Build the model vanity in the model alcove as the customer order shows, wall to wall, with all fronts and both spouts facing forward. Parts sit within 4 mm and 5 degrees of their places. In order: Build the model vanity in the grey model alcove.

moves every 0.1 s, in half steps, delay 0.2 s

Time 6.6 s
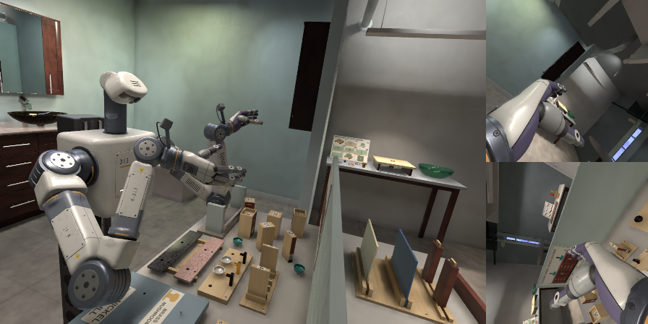C513 R492546432573488568565543437096t515488623i521606624m504606625r487607622l472604602e429612375 L516521540598487513517531406096t515512623i521394624m504394625r487393622l472396602e482617524

hold
R500496500 L500496500
R500488500e500488500 L500488500e500488500
R500474500e498474500 L500474500e498474500
R500462500e498462500 L500462500e498462502
R498452500e504452500 L498452500e504452498
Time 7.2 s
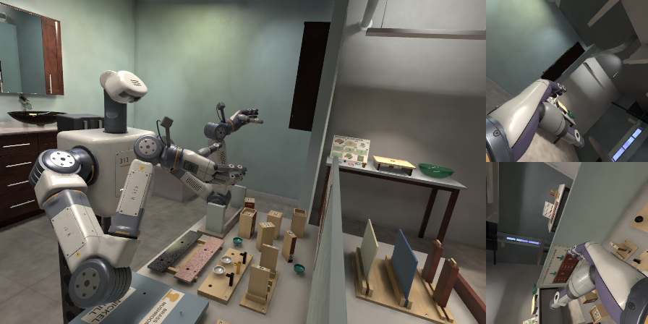C513 R492544432573488568565543437096t515488623i521606624m504606625r487607622l472604602e429611375 L516519540598487513517531406096t515512623i521394624m504394625r487393622l472396602e483616524

R500446500e510446502 L500446500e510444496
R500454500e506454502 L500454500e504454498
R500458500e500458500 L500458500e500458500
R500458500e498460500 L500460500e498460500
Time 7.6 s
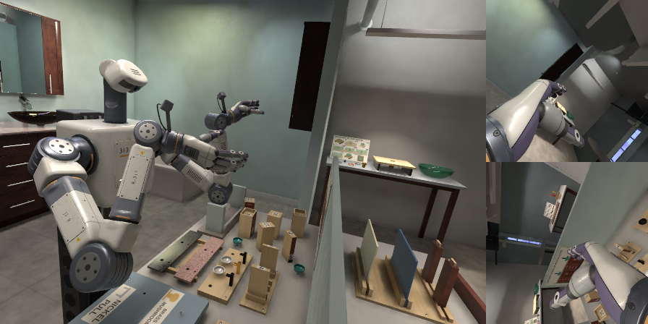C513 R492534432573488567565543437096t515488623i521606624m504606625r487607622l472604602e430602376 L516509540598487513517531406096t515512623i521394624m504394625r487393622l472396602e484607524

R500458500e500458500 L500458500e500458500
R500462500e498462500 L500460500e498462500
R500458500e500458500 L500456500e500456500
R500456500e500456500 L500456500e500456500
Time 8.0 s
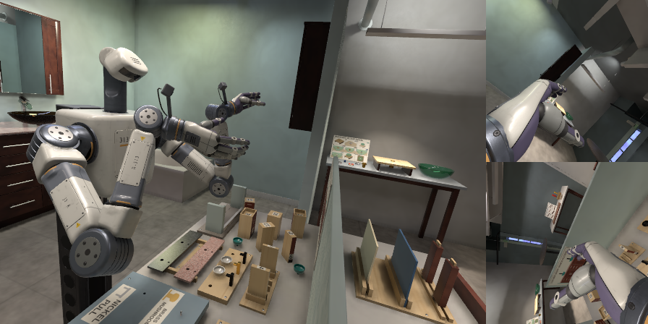C513 R492525432573488568565543437096t515488623i521606624m504606625r487607622l472604602e430593376 L516500540598487513517531406096t515512623i521394624m504394625r487393622l472396602e484598524

R500456500e500456500 L500456500e500456500
R500456500e500456500 L500458500e500458500
R500458500e498458500 L500460500e498460500
R500458500e498458500 L500458500e498458500
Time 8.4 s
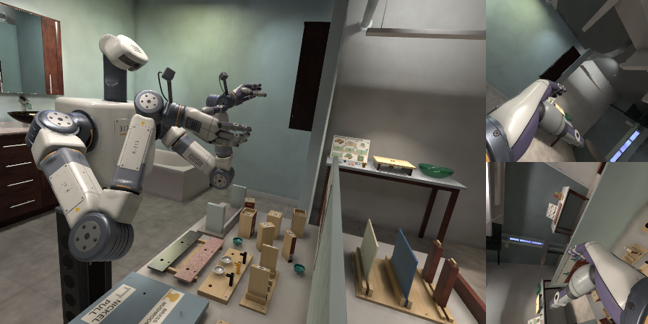C513 R492516432573488568565543437096t515488623i521606624m504606625r487607622l472604602e430583376 L516491540598487513517531406096t515512623i521394624m504394625r487393622l472396602e484588524

R500460500e496460500 L500460500e496460502
R500470500e490466498 L500468500e490470506
R500482500e492480498 L500482500e492482504
hold
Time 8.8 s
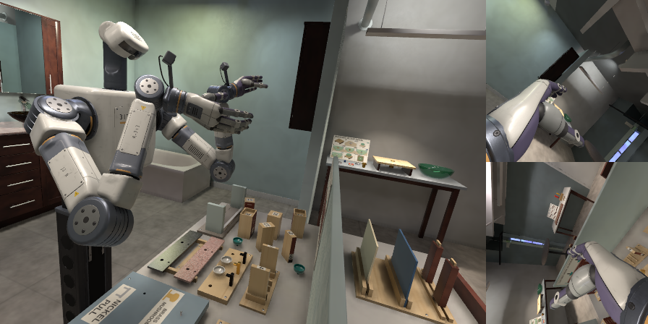C513 R492507432573488568565543437096t515488623i521606624m504606625r487607622l472604602e429573376 L516482540598487513517531406096t515512623i521394624m504394625r487393622l472396602e483578524

hold
hold
L500498500
hold
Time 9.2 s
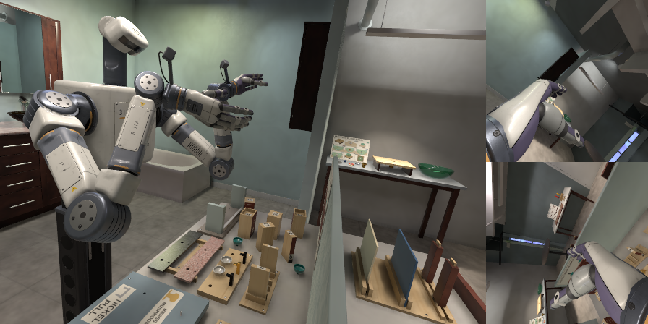C513 R492506432573488568565543437096t515488623i521606624m504606625r487607622l472604602e428572375 L516481540598487513517531406096t515512623i521394624m504394625r487393622l472396602e482578524

hold
B500493494
B501480483
B501465470
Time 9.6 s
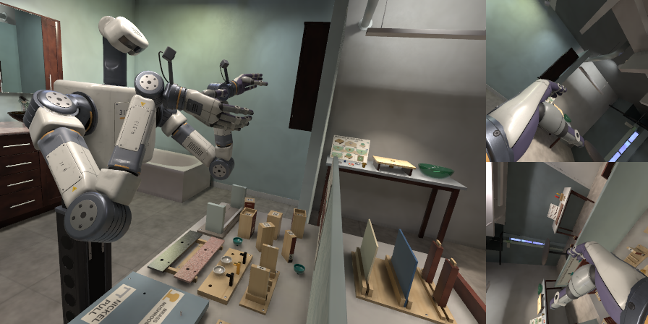C513 R492506432573488567565543437096t515488623i521606624m504606625r487607622l472604602e429572375 L516481540598487513517531406096t515512623i521394624m504394625r487393622l472396602e482577524

B502453459
B504445453
L495496488 B506442451
B508444451
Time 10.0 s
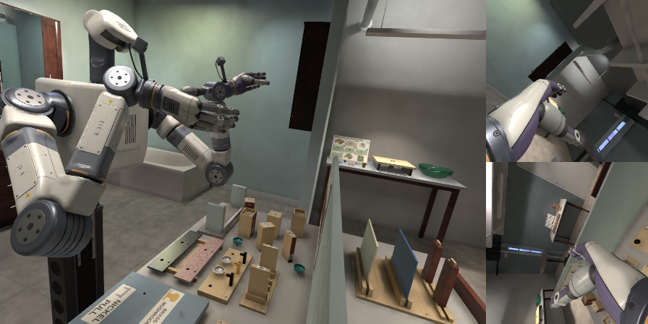C513 R481506405579488560558543431096t515488623i521606624m504606625r487607622l472604602e415572359 L516481511599487503507531405096t515512623i521394624m504394625r487393622l472396602e481578503

B509452457
B509462466
B506475477
B503489490
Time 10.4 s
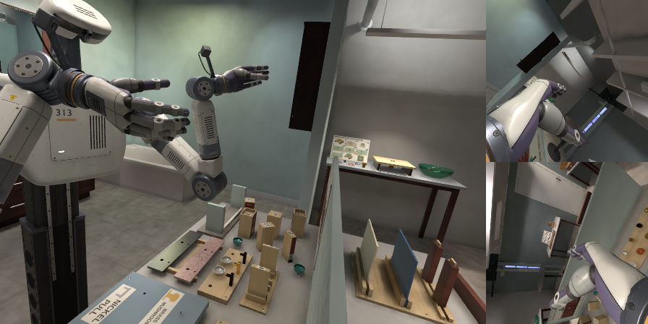C513 R463506367587488548548543424096t515488623i521606624m504606625r487607622l472604602e391572331 L512481467599487490494531405096t515512623i521394624m504394625r487393622l472396602e477577464

hold
hold
hold
hold
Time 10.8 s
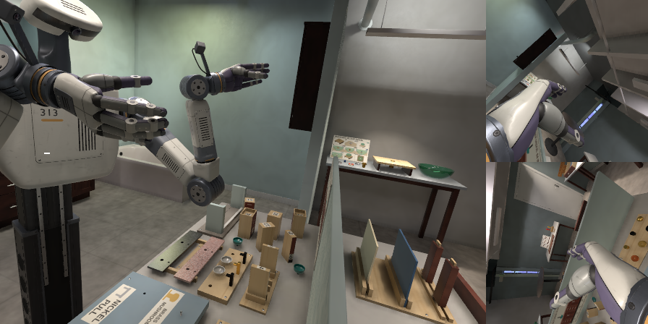C513 R460506361588488546546543422096t515488623i521606624m504606625r487607622l472604602e384572323 L511481459598487487491531405096t515512623i521394624m504394625r487393622l472396602e475577452

hold
hold
hold
hold
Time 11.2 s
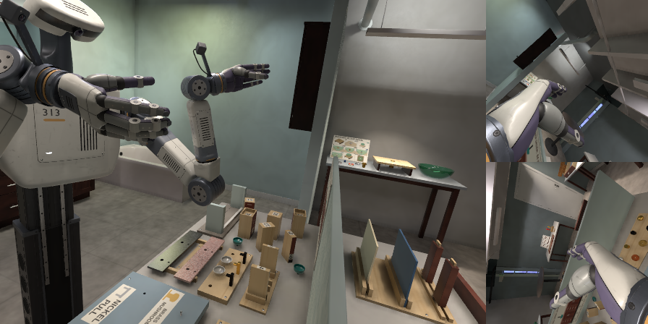C513 R460506360588488546546543422096t515488623i521606624m504606625r487607622l472604602e384572324 L511481459598487487491531405096t515512623i521394624m504394625r487393622l472396602e475577453

hold
hold
hold
Li501500500r500507501l500501501
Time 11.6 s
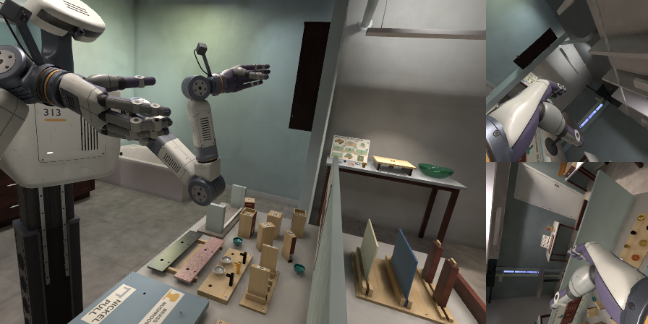C513 R460506361588488546546543422096t515488623i521606624m504606625r487607622l472604602e384572324 L512481460598487487491531405096t515512623i521394624m504394625r487393622l472396602e475577453

Li502500500m501500500r500533498l502518507
Lm502500500r502561474l505549500
Li502500500r502553453l507562474
Lr504528453l505541452
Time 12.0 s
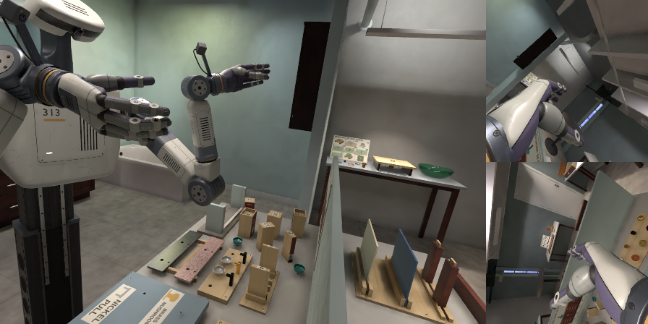C513 R460506361588488546546543422096t515488623i521606624m504606625r487607622l472604602e384572324 L512481460598487487491531405096t515512623i523395624m505394625r487418621l473408608e475577453

Ll503514463
Lr500501492l500498483
Lr500500498l500499496
L507498494503504503500t500490501i500514501m500511500r500499496l500500497
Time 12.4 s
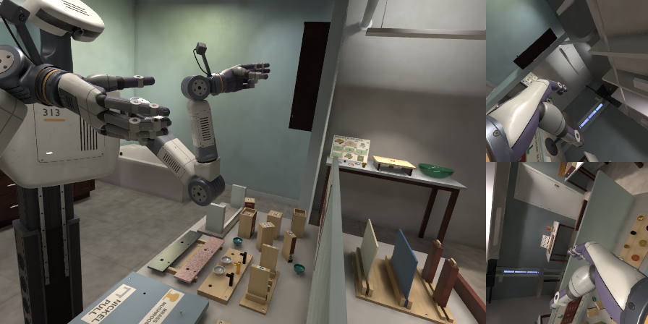C513 R460506361588488546546543422096t515488623i521606624m504606625r487607622l472604602e384572324 L512481459598487487491531405096t515512623i524395624m506394625r490461570l479462564e475577453

L519496478510516514500t500488501i500515501m500512500
L528494465514524521500t500486501i500512500m500512500
L532496460517528522500t500488500i500511500m500512500
L533504462519526522500t500488500i500512500m500512500
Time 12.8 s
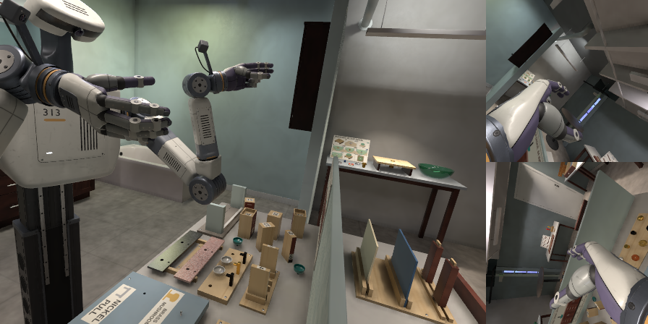C513 R460506361588488546546543422096t515488623i521606624m504606625r487607622l472604602e384572324 L514481456598494479482534408080t515502624i524409626m506404625r490460566l478461560e476576452

L532516466520526521500t500488500i500512500m500512500e512486505
L525530472520528519500t500489500i500512500m500512500e506498515
L522540481522528519500t500490500i500512500m500512500
L516546489524528518500t500491500i500506500m500512500
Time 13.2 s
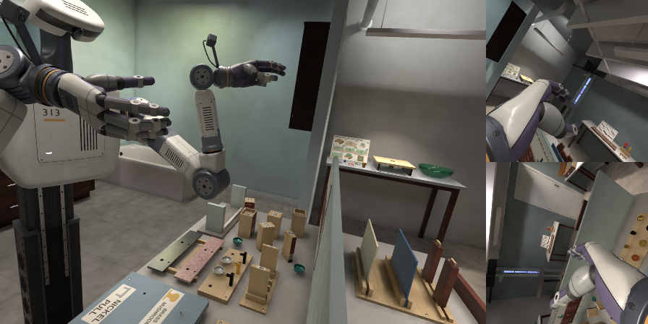C513 R460506361588488546546543422096t515488623i521606624m504606625r487607622l472604602e384572324 L521483448591513461460542418050t515487625i524423626m506420625r490460566l478461560e479570449

L511550495523528516500t500491500i500504500m501505500
L506552498523526516500t500497500i500502500m501504500
L504552499525526514500t500496500m500502500
L504550501527528513500t500496499i499503499m500504499l501499499
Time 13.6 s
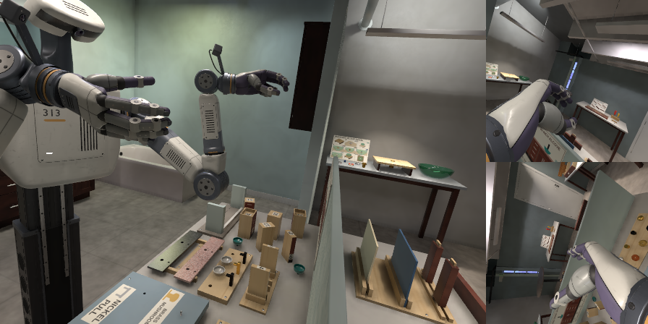C513 R460506361588488546546543422096t515488623i521606624m504606625r487607622l472604602e384572324 L523494445579531447439547436029t515475625i524432626m506431625r490460566l478461560e479573454

L504550501526528511500t500498500i500501500m500501500
L504552501526526511500
L504552501527526509500i500499500m500499500
L504552499527528507500
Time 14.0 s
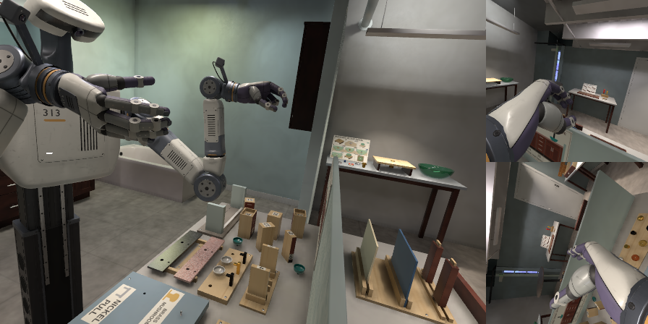C513 R460506361588488546546543422096t515488623i521606624m504606625r487607622l472604602e384572324 L524506445564548441424551459023t515473624i524434625m507434625r490460566l479461559e477577460

L504552499527528507500
L504554499529528506500
L504552499528526505500
L504554499528526503500
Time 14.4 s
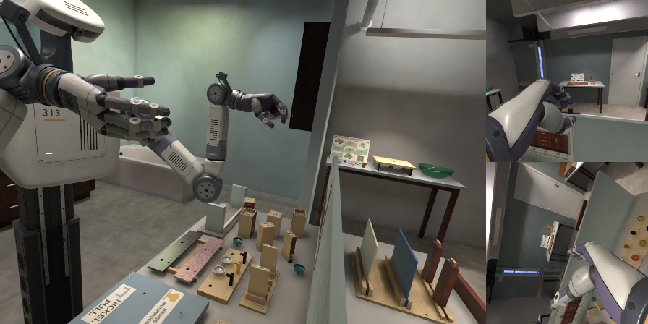C513 R460506361588488546546543422096t515488623i521606624m504606625r487607622l472604602e384572324 L524517445550564441416552486024t515473625i524434625m507434625r490460566l479460559e475582467

L504552499529528500500
L504552499529528498500
L504552499528528496500
L503554497528526496500
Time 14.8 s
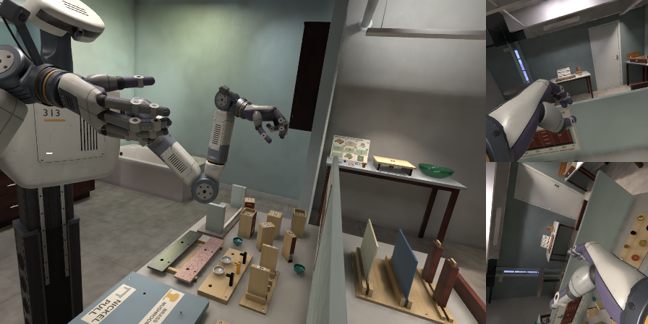C513 R460506361588488546546543422096t515488623i521606624m504606625r487607622l472604602e384572324 L524529445537576447415551514024t515473625i524434625m507434625r490460566l479460559e472585474

L503554497528526496500
L501554498528528494500
L501554498527528492500
L501554498526526491500
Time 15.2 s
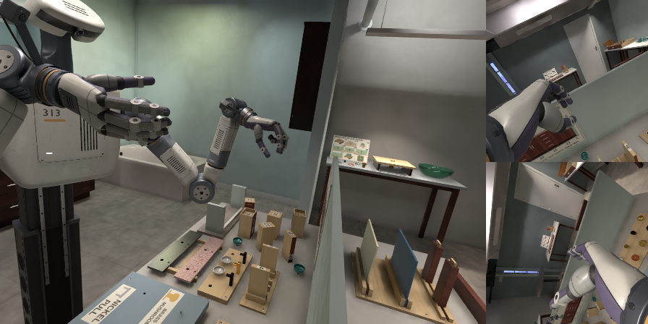C513 R460506361588488546546543422096t515488623i521606624m504606625r487607622l472604602e384572324 L524541444530585457422548540024t515473625i524434625m507434625r490460566l479460559e468589481

L501554496526526489500
L501556496526528489500
L501556498525528487500
L501556498525526485500
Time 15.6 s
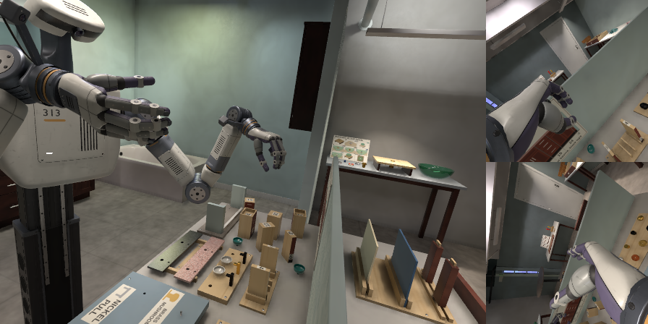C513 R460506361588488546546543422096t515488623i521606624m504606625r487607622l472604602e384572324 L525552444529590468436543563024t515473625i524434625m507434625r490460566l479460559e463592488

L499554498524526483500
L499554498522526483500
L499556498522528483500e470512521
L499556498522528481500e469512517
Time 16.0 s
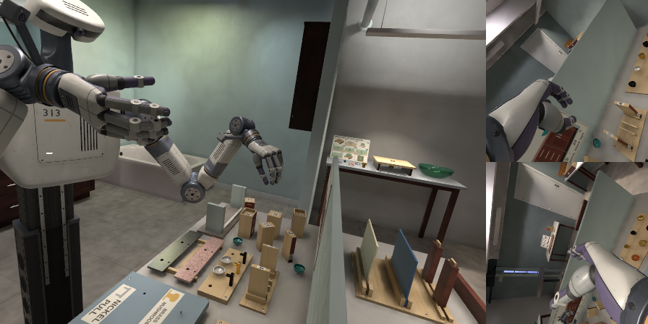C513 R460506361588488546546543422096t515488623i521606624m504606625r487607622l472604602e384572324 L525564444534591479454536581024t515473625i524434625m507434625r490460566l479460559e458594494

L498558499519528480500
L498558499519526480500
L498556499519526478500
L498556499516528477500
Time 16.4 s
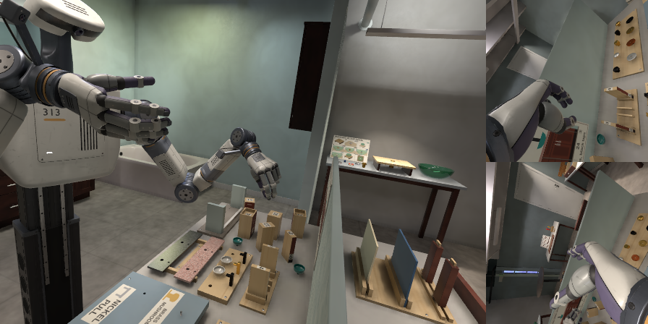C513 R460506361588488546546543422096t515488623i521606624m504606625r487607622l472604602e384572324 L525578444544588485479526594024t515473625i524434625m507434625r490460566l479460559e450597500

L498556501516528477500
L500558500514526475500
L500558500514526475500e464512514
L498558501511528474500e464510512
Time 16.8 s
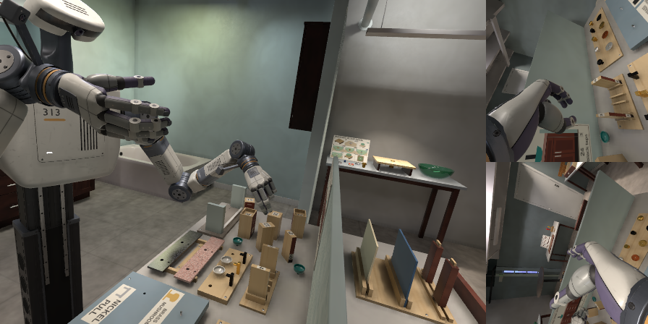C513 R460506361588488546546543422096t515488623i521606624m504606625r487607622l472604602e384572324 L525588444555583486499517598024t515473625i524434625m507434625r490460566l479460559e445598504

L499556502511528474500e465508516
L499558502511528472500
L499560502509528473500
L499548502506522478500
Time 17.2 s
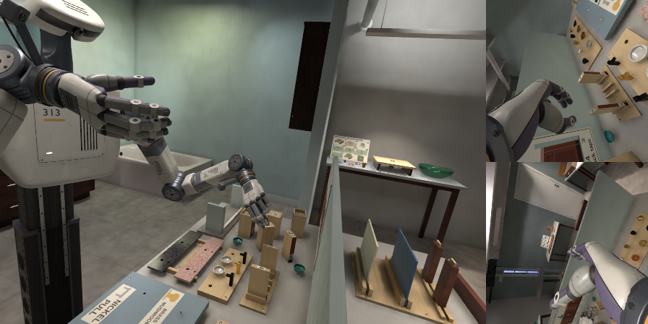C513 R460506361588488546546543422096t515488623i521606624m504606625r487607622l472604602e384572324 L525599444566572481521507598024t515473625i524434625m507434625r490460566l479460559e437600507

L500524500
L499506498501504496500
hold
L500500500500500500500
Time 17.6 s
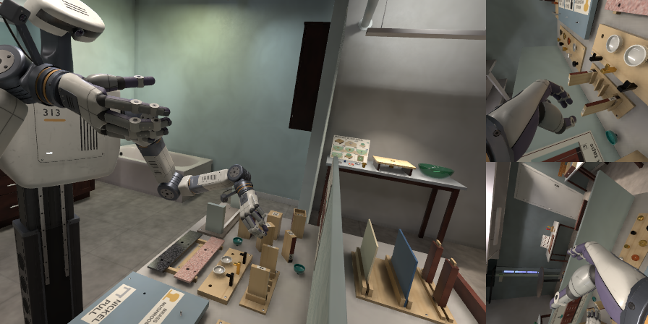C513 R460506361588488546546543422096t515488623i521606624m504606625r487607622l472604602e384572324 L525607444572564474534500594024t515473625i524434625m507434625r490460566l479460559e432601510

L502502501
L510518497
L517538493
L523552492
L525556491498498501500e504510476
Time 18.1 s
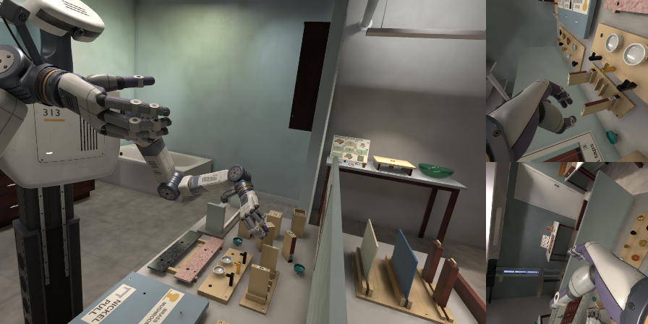C513 R460506361588488546546543422096t515488623i521606624m504606625r487607622l472604602e384572324 L526608444572564474534500594024t515473625i524434625m507434625r490460566l479460559e432601509

L519548493e502508477
L513536494e503506482
L508518498
L502508499
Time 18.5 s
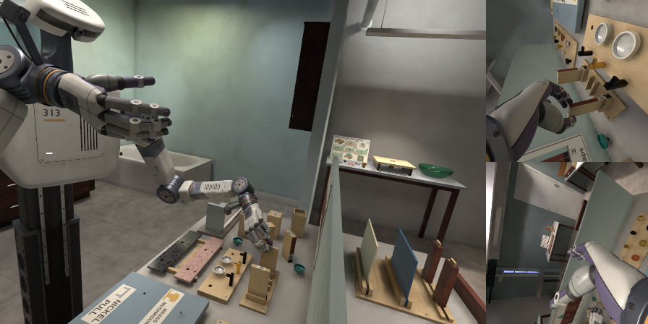C513 R460506361588488546546543422096t515488623i521606624m504606625r487607622l472604602e384572324 L531619442572564474533501594024t515473625i524434625m507434625r490460566l479460559e433602505

hold
Lt500494500i500504500m500504500
hold
Lt500494500i500504500m500505500
